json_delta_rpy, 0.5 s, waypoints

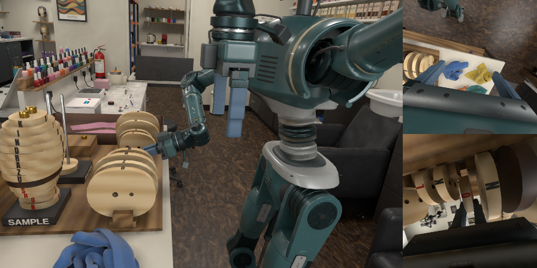R 464 -114 925, 94 -1 -34, 1 100 0, 17. L 292 335 1191, 0 0 -100, 0 100 0, 110. Base. Camera 399 786 1324, -14 -93 -34, -99 13 6

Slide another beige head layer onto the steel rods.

{"right": {"position": {"x": 20.1, "y": -3.0, "z": 111.4}, "rotation": {"roll": -8.8, "pitch": -0.2, "yaw": 0.1}, "grip": 0.00}, "left": {"position": {"x": -0.2, "y": -0.1, "z": 0.0}}}
